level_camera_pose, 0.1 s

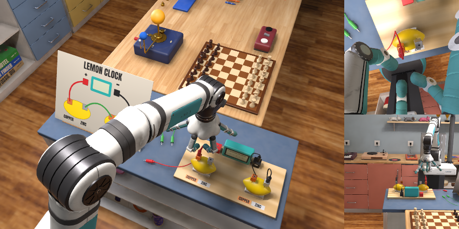R 96 813 509, 0 100 0, -7 0 -100, 28, tips 0 -22 133, 110 -35 132, 13 18 133, -13 18 133, -113 -37 129. Base. Camera 1008, 0 79 61, 100 0 0
R524703377500600500493500400028t500500500i500500500m500500500r500500500l500500500 B500500500

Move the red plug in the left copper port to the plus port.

R524703377500600500498500400028i503499497
